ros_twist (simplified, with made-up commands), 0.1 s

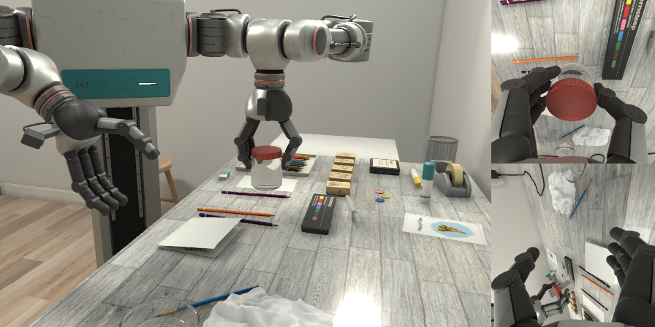R 609 -3 159, 46 61 -64, -39 -51 -76, 101, tips 0 -60 145, 23 59 147, 0 59 147, -23 59 147. L 481 275 129, -1 0 -100, 61 79 0, 56, tips 0 36 145, 23 -25 146, 0 -38 147, -23 -33 147. Base. Camera 1244 -18 359, -91 29 -28, 30 95 1

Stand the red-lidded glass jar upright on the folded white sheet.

right_twist: {linear: {x: 0.000, y: 0.000, z: 0.000}, angular: {x: 0.00, y: 0.00, z: 0.00}}
right_gripper: {position: 0.101}
right_thumb: {thumb_x: 0.000, thumb_y: 0.000, thumb_z: 0.000}
right_index: {index_x: 0.000, index_y: 0.000, index_z: 0.000}
right_middle: {middle_x: 0.000, middle_y: 0.000, middle_z: 0.000}
right_ring: {ring_x: 0.000, ring_y: 0.000, ring_z: 0.000}
left_twist: {linear: {x: 0.067, y: -0.228, z: -0.036}, angular: {x: 0.00, y: 0.00, z: 0.00}}
left_gripper: {position: 0.042}
left_thumb: {thumb_x: 0.000, thumb_y: 0.000, thumb_z: 0.000}
left_index: {index_x: 0.000, index_y: 0.000, index_z: 0.000}
left_middle: {middle_x: 0.000, middle_y: 0.000, middle_z: 0.000}
left_ring: {ring_x: 0.000, ring_y: 0.000, ring_z: 0.000}
cmd_vel: {linear: {x: 0.000, y: 0.000}, angular: {z: 0.00}}
